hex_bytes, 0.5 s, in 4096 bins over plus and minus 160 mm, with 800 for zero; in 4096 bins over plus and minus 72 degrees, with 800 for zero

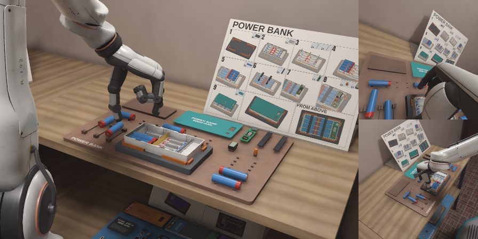R -88 446 983, 0 100 0, 88 0 47, 54, tips 21 14 177, 21 118 178, 9 62 105, -14 58 93, -30 55 84. Camera 527, 2 43 90, 100 -4 0

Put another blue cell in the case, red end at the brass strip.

ADC83487C807803B09A3F7F68368017FE7D380080080F7FD80180080B7FE807807
